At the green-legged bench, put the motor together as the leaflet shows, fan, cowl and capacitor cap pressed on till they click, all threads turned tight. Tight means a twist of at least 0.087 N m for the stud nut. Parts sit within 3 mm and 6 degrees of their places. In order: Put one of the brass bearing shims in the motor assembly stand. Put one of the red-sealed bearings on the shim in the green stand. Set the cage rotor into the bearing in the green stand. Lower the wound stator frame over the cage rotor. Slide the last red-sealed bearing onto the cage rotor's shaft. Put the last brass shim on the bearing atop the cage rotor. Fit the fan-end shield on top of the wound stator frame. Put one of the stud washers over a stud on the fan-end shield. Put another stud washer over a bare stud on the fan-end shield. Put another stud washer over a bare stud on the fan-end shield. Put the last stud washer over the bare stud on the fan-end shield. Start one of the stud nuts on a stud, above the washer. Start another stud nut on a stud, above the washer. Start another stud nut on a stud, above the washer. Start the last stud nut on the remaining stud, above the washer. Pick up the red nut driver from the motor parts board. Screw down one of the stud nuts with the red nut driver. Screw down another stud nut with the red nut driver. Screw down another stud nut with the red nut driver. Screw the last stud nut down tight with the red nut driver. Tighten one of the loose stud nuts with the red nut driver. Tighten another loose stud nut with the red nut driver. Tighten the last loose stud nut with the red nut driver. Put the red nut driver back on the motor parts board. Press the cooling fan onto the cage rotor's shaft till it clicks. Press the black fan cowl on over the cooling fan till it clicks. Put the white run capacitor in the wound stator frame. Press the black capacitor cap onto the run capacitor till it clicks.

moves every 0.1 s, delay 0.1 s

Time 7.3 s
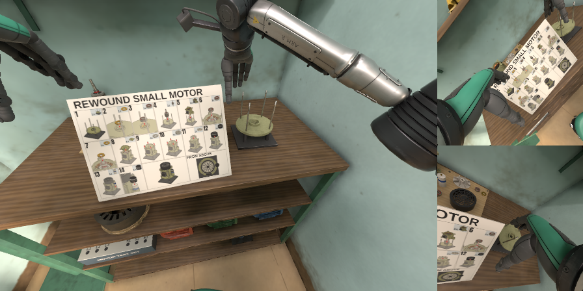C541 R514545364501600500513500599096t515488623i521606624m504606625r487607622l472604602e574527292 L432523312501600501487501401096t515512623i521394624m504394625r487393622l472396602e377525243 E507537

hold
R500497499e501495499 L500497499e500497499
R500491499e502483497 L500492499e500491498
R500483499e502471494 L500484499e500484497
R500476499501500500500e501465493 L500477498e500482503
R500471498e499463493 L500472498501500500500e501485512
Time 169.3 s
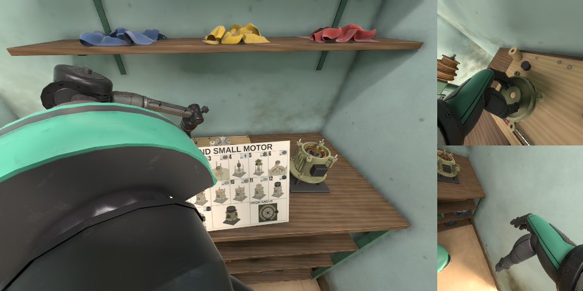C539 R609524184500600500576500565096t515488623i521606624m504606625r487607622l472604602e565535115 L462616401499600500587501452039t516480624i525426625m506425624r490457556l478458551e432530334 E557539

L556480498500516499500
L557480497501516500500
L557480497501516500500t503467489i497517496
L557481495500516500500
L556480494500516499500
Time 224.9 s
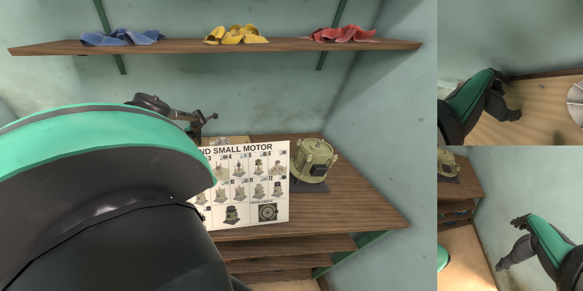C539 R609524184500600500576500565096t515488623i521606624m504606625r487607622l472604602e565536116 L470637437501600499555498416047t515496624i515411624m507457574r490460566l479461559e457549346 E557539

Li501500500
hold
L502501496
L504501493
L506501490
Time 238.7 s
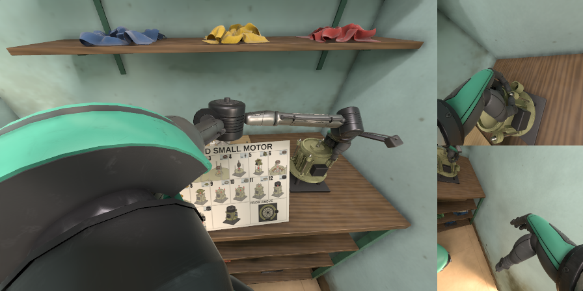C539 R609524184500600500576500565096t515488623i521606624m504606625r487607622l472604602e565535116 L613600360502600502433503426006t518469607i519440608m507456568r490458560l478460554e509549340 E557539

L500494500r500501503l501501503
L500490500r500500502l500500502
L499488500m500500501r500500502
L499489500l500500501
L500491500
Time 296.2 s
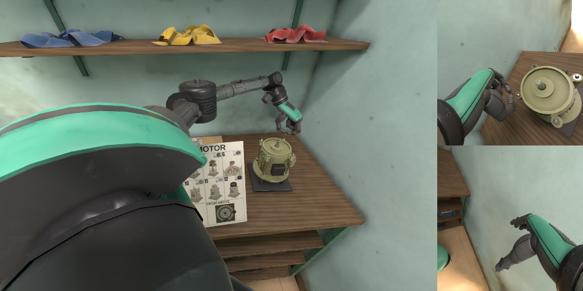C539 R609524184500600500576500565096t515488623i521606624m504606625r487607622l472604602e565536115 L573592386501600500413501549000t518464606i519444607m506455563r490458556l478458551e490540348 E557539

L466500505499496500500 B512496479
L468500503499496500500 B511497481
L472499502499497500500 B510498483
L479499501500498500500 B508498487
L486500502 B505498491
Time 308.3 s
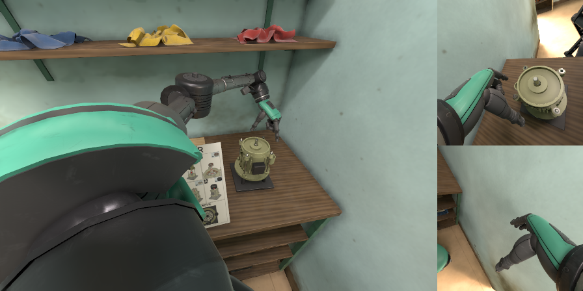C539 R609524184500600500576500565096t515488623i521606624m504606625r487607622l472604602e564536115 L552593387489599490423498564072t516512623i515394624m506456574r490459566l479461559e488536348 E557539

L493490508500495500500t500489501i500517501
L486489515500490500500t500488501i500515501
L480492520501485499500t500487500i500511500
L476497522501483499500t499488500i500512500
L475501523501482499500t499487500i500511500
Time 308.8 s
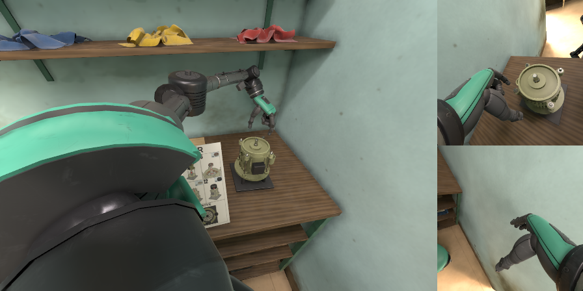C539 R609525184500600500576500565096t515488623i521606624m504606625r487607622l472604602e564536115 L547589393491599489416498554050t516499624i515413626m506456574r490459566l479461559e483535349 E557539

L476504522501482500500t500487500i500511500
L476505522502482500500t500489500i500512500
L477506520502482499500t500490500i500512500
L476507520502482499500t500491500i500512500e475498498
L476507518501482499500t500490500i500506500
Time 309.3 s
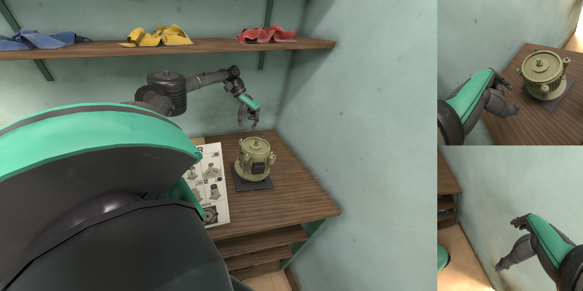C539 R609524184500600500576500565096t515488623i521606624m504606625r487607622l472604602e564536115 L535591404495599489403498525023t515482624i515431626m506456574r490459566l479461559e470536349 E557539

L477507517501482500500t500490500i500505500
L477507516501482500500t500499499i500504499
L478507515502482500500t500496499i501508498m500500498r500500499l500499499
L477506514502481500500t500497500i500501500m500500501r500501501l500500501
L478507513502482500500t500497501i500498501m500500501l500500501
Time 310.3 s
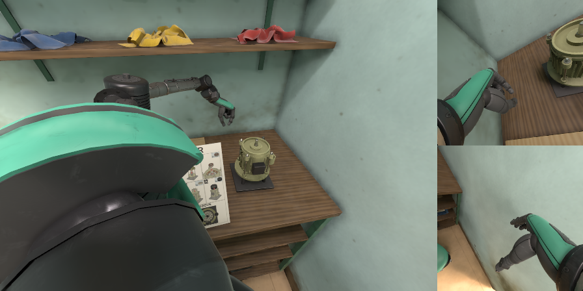C539 R609525184500600500576500565096t515488623i521606624m504606625r487607622l472604602e564536115 L512598419502600493408499461004t515467624i516441625m506456574r490460566l479461560e448536344 E557539

L479507507501482501500
L479507506502482501500m501500500
L479507505502482501500
L479507504501482501500
L480506503501482501500
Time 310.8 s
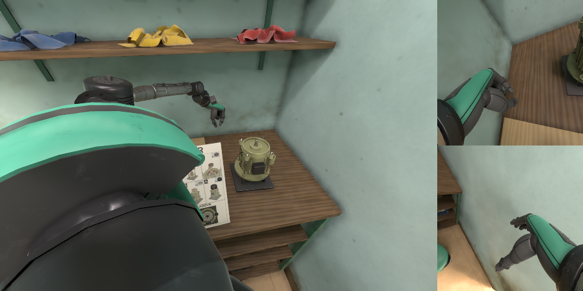C539 R609525184500600500576500565096t515488623i521606624m504606625r487607622l472604602e564536115 L501602423502600496425499434005t515467625i516439626m506456575r490460566l479461560e440535340 E557539

L480507503501482501500
L480507502501482501500e489501492
L480507500501481501500e489501492
L480507499501481501500e490500492
L482505499501483501500e491498494
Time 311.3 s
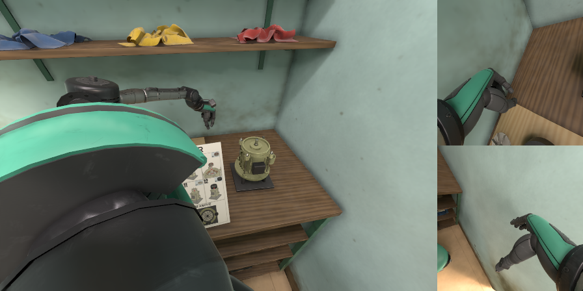C539 R609524184500600500576500565096t515488623i521606624m504606625r487607622l472604602e565536115 L491605424502600498450499414005t515467625i516439626m507456575r490460566l479461560e433535335 E557539

L484505499501485501500e493499496
L487504499500487501500e495500497
L490504499500490501500e497500498
L495502499e498499499
Le499499500
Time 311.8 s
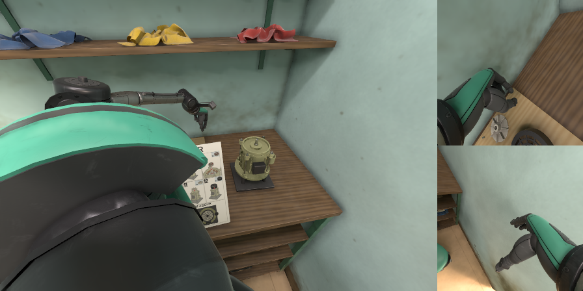C539 R609524184500600500576500565096t515488623i521606624m504606625r487607622l472604602e565535116 L483607423501600500473500404005t515467625i516439626m507456575r490460566l479461560e430534333 E557539

hold
hold
hold
B495503506
B486508517
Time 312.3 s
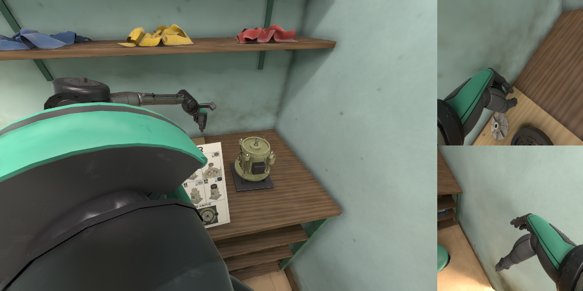C539 R609524184500600500576500565096t515488623i521606624m504606625r487607622l472604602e564536115 L482608423500600500474500404005t515467625i516439626m507456575r490460566l479461560e430534333 E557539

B476513529
B467517538
B461520545
B458521549
B458521549
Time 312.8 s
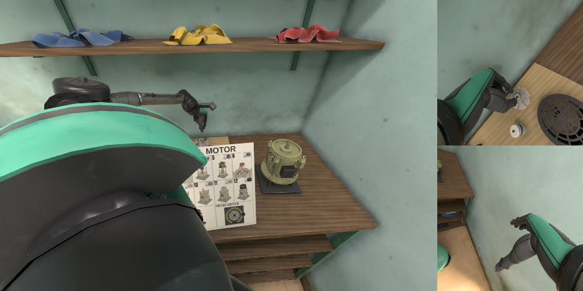C539 R609524184500600500576500565096t515488623i521606624m504606625r487607622l472604602e565536114 L482608423500600500474500404005t515467625i516439626m507456575r490460566l479461560e434534334 E557539

B461519546
B467517540
B475513530
B485508518
hold
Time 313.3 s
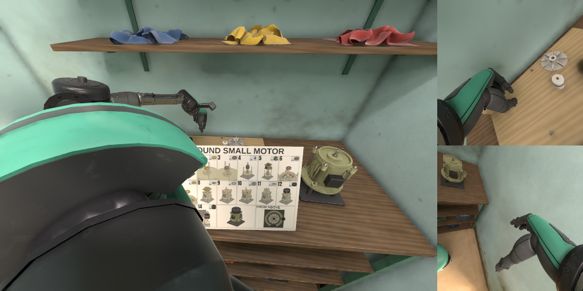C539 R610524184500600500576500565096t515488623i521606624m504606625r487607622l472604602e566536115 L483608423501600500474500404005t515467625i516439626m507456575r490460566l479461560e432534334 E557539

hold
hold
hold
hold
hold
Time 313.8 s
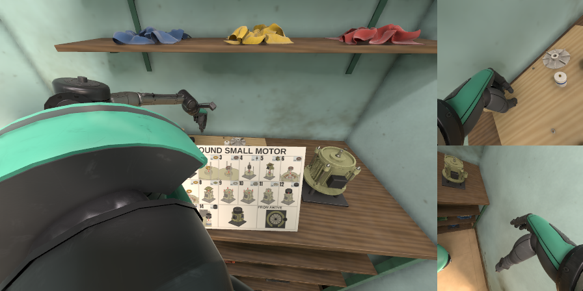C539 R609525184499600500576500565096t515488623i521606624m504606625r487607622l472604602e563536115 L482608423500600500474500404005t515467625i516439626m507456575r490460566l479461560e429534333 E557539

L504504503501502501500
L512508507502503504500
L520514511504505506500
L523517514505506507500
L524519515506507508500
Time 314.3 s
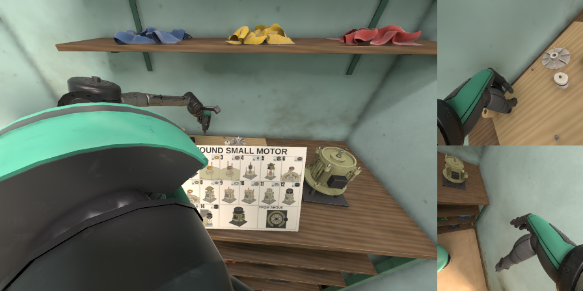C539 R609524184500600500576500565096t515488623i521606624m504606625r487607622l472604602e565536116 L486611426496600502470501405005t515467625i516439626m507456575r490460566l479461560e434535336 E557539

L524520515507508508500
L524520515507508508500
L525520516507508507500
L525520516507507507500
L525520515508507507500
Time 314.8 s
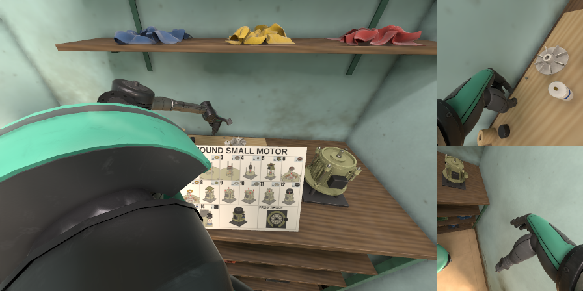C539 R609524184500600500576500565096t515488623i521606624m504606625r487607622l472604602e565536115 L498621434484598514457506410005t515467625i516439626m507456575r490460566l479461560e449539344 E557539

L522518513507507506500
L518515511506506505500
L513511509505504504500
L510508507504503503500
L506505505503502502500
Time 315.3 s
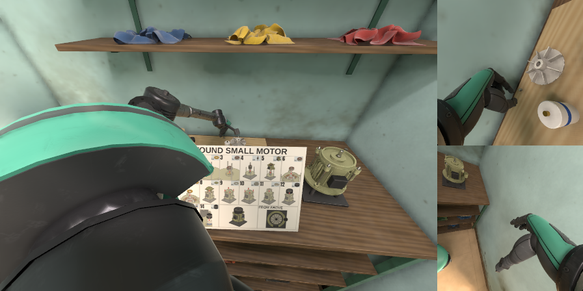C539 R609524184500600500576500565096t515488623i521606624m504606625r487607622l472604602e564536115 L508630441475593527446510416005t515467625i516439626m507456575r490460566l479461560e464546347 E557539

L504503503502502501500
hold
L501500501
hold
L500500500
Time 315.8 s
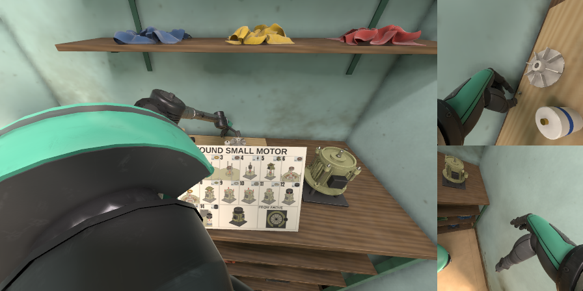C539 R609524184500600500576500565096t515488623i521606624m504606625r487607622l472604602e564536115 L510631442475592529444511418005t515467625i516439626m507456575r490460566l479461560e467547347 E557539

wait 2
L500501501
L501502502
L502504504
L502504505
L502504503501499500500
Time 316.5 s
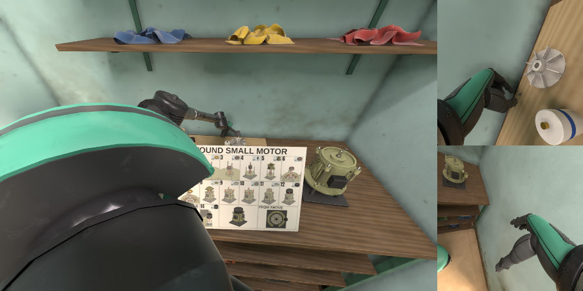C539 R609524184500600500576500565096t515488623i521606624m504606625r487607622l472604602e564536115 L511632444475592529444511418005t515467625i516439626m507456575r490460566l479461560e469548348 E557539

L500504502
L500505502
L501506502
L501506501
L501506501
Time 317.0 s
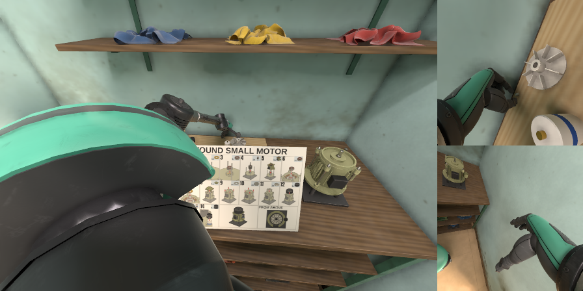C539 R609524184500600500576500565096t515488623i521606624m504606625r487607622l472604602e564536115 L511635445474592530445512417005t515467625i516439626m507456575r490460566l479461560e472551347 E557539

L500505501
L500504500
L500502500
L499500500
hold
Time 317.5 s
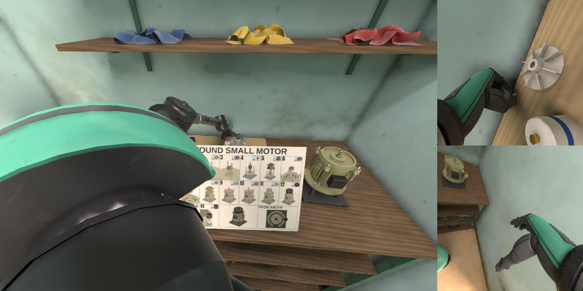C539 R609524184500600500576500565096t515488623i521606624m504606625r487607622l472604602e564536116 L511637445475592530445512417004t515467625i516439626m507456575r490460566l479461560e474552347 E557539

L500499501
hold
hold
hold
L500500500498500502500
L501501501495500503500
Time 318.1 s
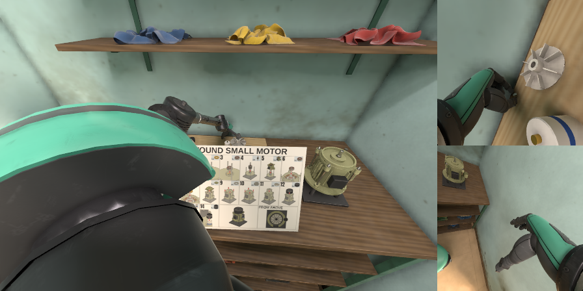C539 R609524184500600500576500565096t515488623i521606624m504606625r487607622l472604602e564536115 L511636445474592530445512417005t515467625i516439626m507456575r490460566l479461560e474552347 E557539

L502501501494500503500
L502501501495500503500
L501500500497500502500
L501500500498500501500
hold
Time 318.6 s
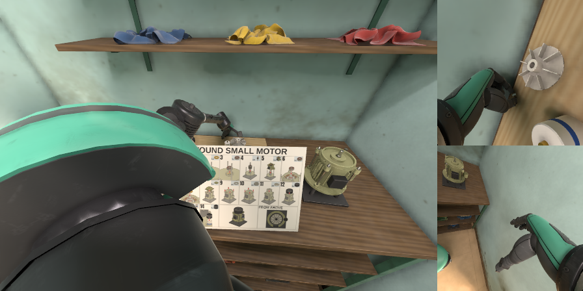C539 R609524184500600500576500565096t515488623i521606624m504606625r487607622l472604602e564536115 L511637445470593523445503417004t514467625i516439626m507456575r490460566l479461560e479554346 E557539

hold
hold
Lt500496500i500503500
Lt500494500i500506500
hold
Lt500494500i501506500
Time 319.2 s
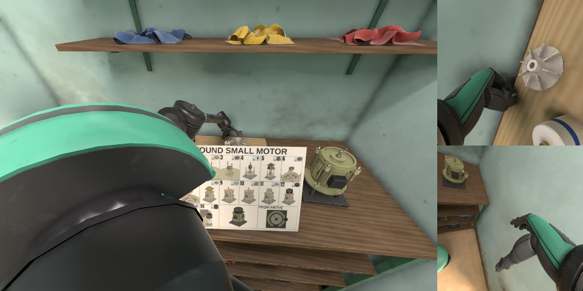C539 R609524184500600500576500565096t515488623i521606624m504606625r487607622l472604602e564536116 L511637445470593522445502417000t515463625i516442626m507456575r490460566l479461560e480555346 E557539

Lt500494500i501506500
Lt501496498i501505498m500500499r500499499l500500499
Lt501495497i501506497m500500497r500500497l500500498
Li500504498l500500497
Lt501494498i500501499m500500497r500500497
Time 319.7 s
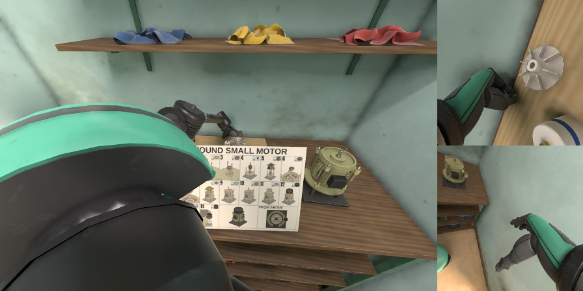C539 R609524184500600500576500565096t515488623i521606624m504606625r487607622l472604602e564536115 L511637445470593522445502417000t515463625i517448626m507456573r490460565l479461558e480554346 E557539

L499499499i500500499m500500497r500499498l501499498
L499497496i500500499m500500497r500499498
L497495491499500501500
L492494485495500504500
L487495480490500507500
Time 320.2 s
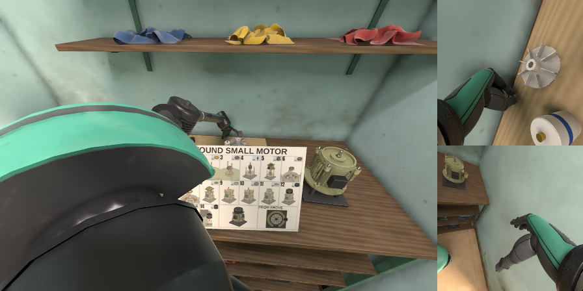C539 R609524184500600500576500565096t515488623i521606624m504606625r487607622l472604602e564536115 L511636443469593521445501417000t515464625i517448626m507456569r490459562l479460556e477552347 E557539

L484497478486500510500
L483498477484500511500
L482499477484500511500
L482498477484500511500t502492498i500501499m500500499r500499498l500500499
L482498477484500511500i500501499l500500498
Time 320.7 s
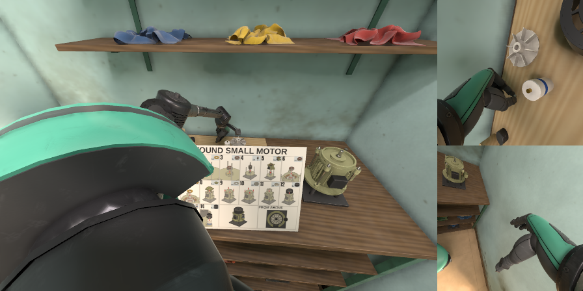C539 R609524184500600500576500565096t515488623i521606624m504606625r487607622l472604602e564536115 L501635431453588499447472420000t515464625i517448626m507456569r490459562l479460556e471548348 E557539

L483499477484500511500i500501499m500500498e507496501
L484500480486500510500i500501499e508498501
L487501483488500508500i500501499r500500499l500499499
L491504489492500506500t501493498i500500499
L496506494495500503500i500500499
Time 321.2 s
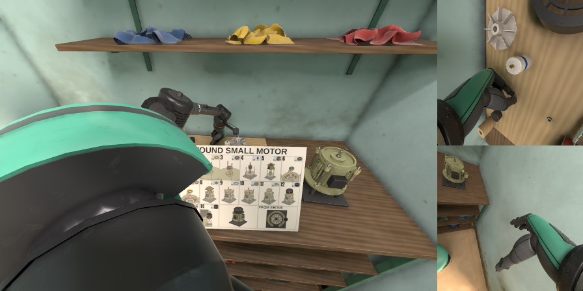C539 R609524184500600500576500565096t515488623i521606624m504606625r487607622l472604602e564536115 L493634420440577480454446430000t515464625i517448626m507456567r490459559l478459554e472547348 E557539

L499505498i500500499m500500501r500500501l501500501
L499503499i500500499
Li500500499
hold
L500500500
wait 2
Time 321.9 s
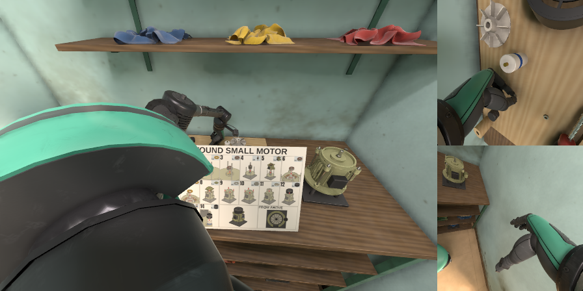C539 R609524184500600500576500565096t515488623i521606624m504606625r487607622l472604602e564536115 L493636419439576478455443431000t515463625i516448626m507456568r490459560l479459554e475548348 E557539

L499500500503500498500
L499500499506500496500
L498500499508500494500
L499501498508500494500
L500501498505500496500
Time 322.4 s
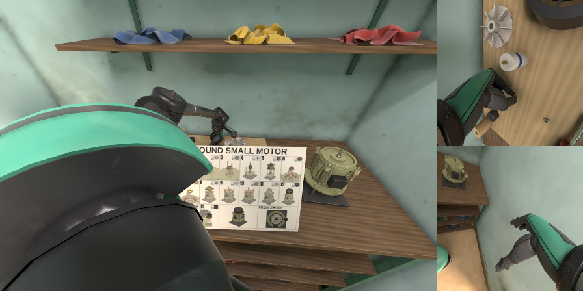C539 R609524184500600500576500565096t515488623i521606624m504606625r487607622l472604602e564536115 L492637419443581484452452427000t515463625i517448626m507456568r490459560l479459554e468546348 E557539

L500500500500500500500
L501500501499500501500
hold
hold
hold
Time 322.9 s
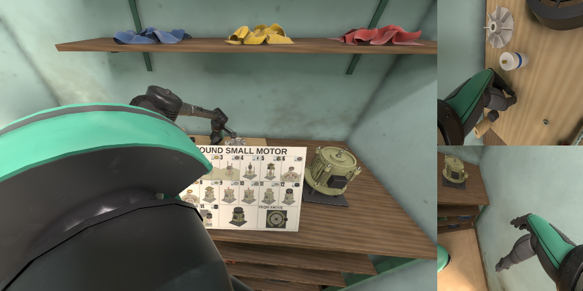C539 R609524184500600500576500565096t515488623i521606624m504606625r487607622l472604602e564536115 L492637419444582486451454426000t515464625i517448626m507456568r490459560l479459554e465545348 E557539

hold
L500500499501500499500i500500499
L500500499505500496500t501497499
L500499499508500494500t500501500
L500499500510500492500i500498501
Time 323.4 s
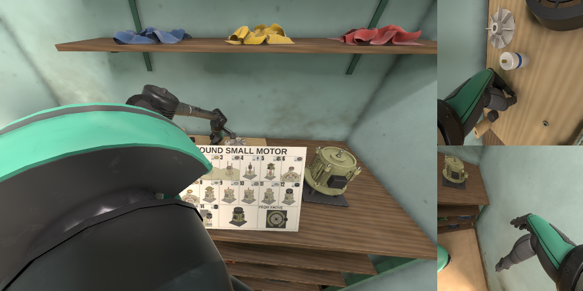C539 R609524184500600500576500565096t515488623i521606624m504606625r487607622l472604602e564536115 L493637419447584490450459424000t515464625i517448626m507456568r490459560l479459554e463544347 E557539

L500499501511500492500t500501500
L500499501511500492500t500501499i499495501
L502499502510500492500t500503500i499495501
L502499502508500494500t500506499i498488500m500500503r500500502l500500502
L503499503505500496500t500504500i499490500m500500505
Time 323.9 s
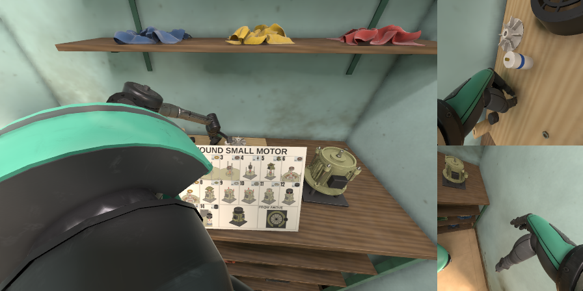C539 R609524184500600500576500565096t515488623i521606624m504606625r487607622l472604602e565536116 L493636420457590504446479419000t515467625i516448626m507456568r490459560l479459554e453542345 E557539

L503499503504500497500t500501500i499494499r500500503
L502498503502500497500t500497500m500500503l500500502
L500494502500500493500m499500502r500500502
L499490502498500489500r500500502
L496491499497500485500l500501501
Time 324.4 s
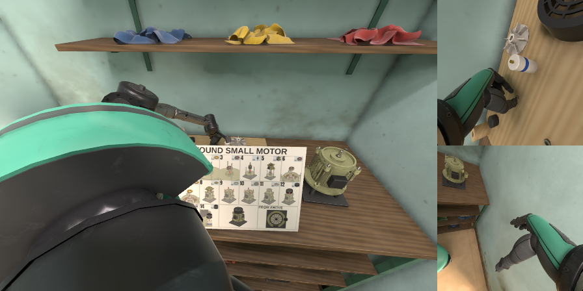C539 R609524184500600500576500565096t515488623i521606624m504606625r487607622l472604602e564536115 L495635422466594509445488418006t515468625i515439626m506456573r490459564l478459558e450541344 E557539

L493493496496500483500r500501501
L489496494496500482500r500501501
L490498494496500483500l500501501
L491499495496500486500
L494499497497500489500l501500501
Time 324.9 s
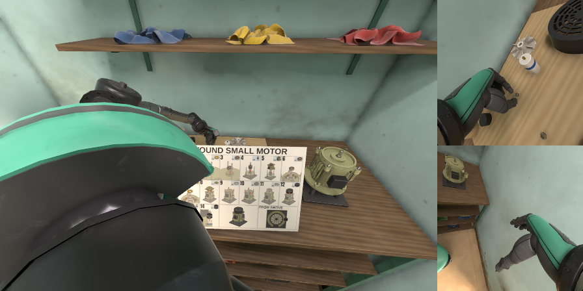C539 R609524184500600500576500565096t515488623i521606624m504606625r487607622l472604602e565536116 L492633420492600504442499418005t515468625i515439626m506456574r490460565l478461559e442538341 E557539

L496499498499500494500
hold
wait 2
L501500500t500501500i500498500
Lt500510502i499487502
Lt500526502i499471502
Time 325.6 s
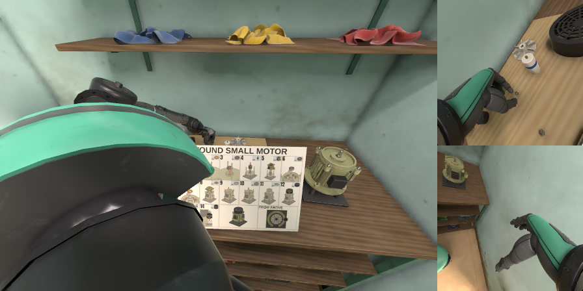C539 R609524184500600500576500565096t515488623i521606624m504606625r487607622l472604602e564536115 L491632419502600502442503418005t515468625i515439626m506456574r490460566l479461559e439538339 E557539

Lt500538500i499462499
Lt500535497i500468496
Li501482496
hold
hold
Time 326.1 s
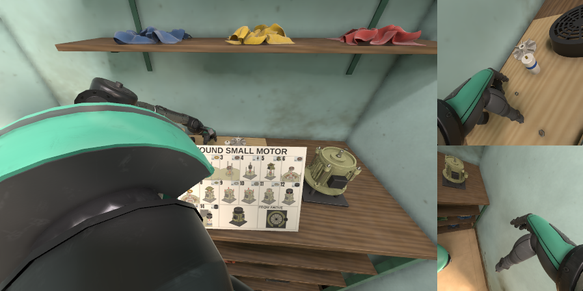C539 R609524184500600500576500565096t515488623i521606624m504606625r487607622l472604602e564536115 L491632419501600502442503418064t515506625i514399625m506456574r490460566l479461559e439538339 E557539

hold
L501503504t500495501i500505501
L503506508499500500500t500489501i500511501
L504507507t500485500i500513501
L503505505t500487497i500514494
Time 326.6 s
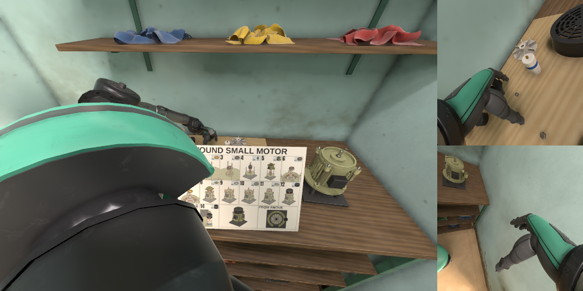C539 R609524184500600500576500565096t515488623i521606624m504606625r487607622l472604602e564536116 L491633420502600502442503418067t515509624i515397625m506456574r490460566l479461559e441539340 E557539

Lt500489492i500514487
Lt501488483i501513483
L499500500t501490486i501510488
L499500500500499500500t500490490i501510495
Lt501489496i501510499
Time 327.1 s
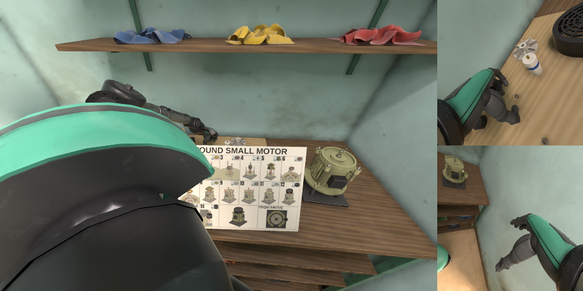C539 R609524184500600500576500565096t515488623i521606624m504606625r487607622l472604602e564536115 L492635422502600501442502418031t517486610i516423609m506456574r490460566l479461559e443540341 E557539

Lt501489499i501512500
Lt501490499i501511500
Li501505500
Lt500496500i500504500
Lt500497500i500501499
